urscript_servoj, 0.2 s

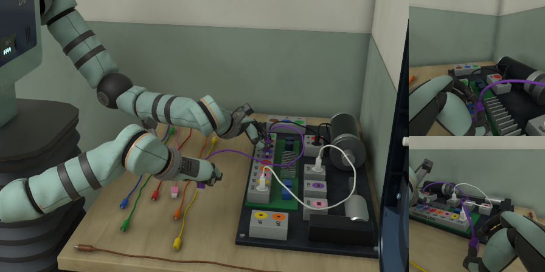R joints 16 14 -14 104 56 -71 56, 485 -76 931, 0 68 -74, 100 0 1, 5, tips 15 26 90, 15 50 92, 5 38 53. L joints 37 0 -21 67 -13 -100 169, 606 169 910, 74 3 -67, 2 -100 -2, 5, tips 15 -26 91, 15 -50 92, 6 -37 53. Torso joints 331. Base. Camera 651 -1099 1484, -14 90 -40, 99 16 1
servoj([0.2861, 0.2523, -0.2424, 1.8097, 0.9781, -1.2450, 0.9753]) # right
rq_move(238) # right
set_thumb([0.015, 0.026, 0.090]) # right
set_index([0.015, 0.050, 0.092]) # right
set_middle([0.005, 0.038, 0.053]) # right
servoj([0.6414, -0.0059, -0.3659, 1.1728, -0.2218, -1.7489, 2.9470]) # left
rq_move(239) # left
set_thumb([0.015, -0.026, 0.091]) # left
set_index([0.015, -0.050, 0.092]) # left
set_middle([0.006, -0.037, 0.053]) # left
set_torso([0.331])
set_base([0.000, 0.000, 0.0000])

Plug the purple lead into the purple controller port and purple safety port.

servoj([0.2855, 0.2522, -0.2426, 1.8109, 0.9775, -1.2450, 0.9752]) # right
rq_move(255) # right
set_thumb([0.017, 0.045, 0.080]) # right
set_index([0.019, 0.033, 0.080]) # right
servoj([0.6410, -0.0074, -0.3700, 1.1537, -0.2309, -1.7385, 2.9595]) # left
rq_move(255) # left
set_thumb([0.017, -0.045, 0.080]) # left
set_index([0.019, -0.032, 0.080]) # left
set_base([0.000, 0.000, -0.0005])
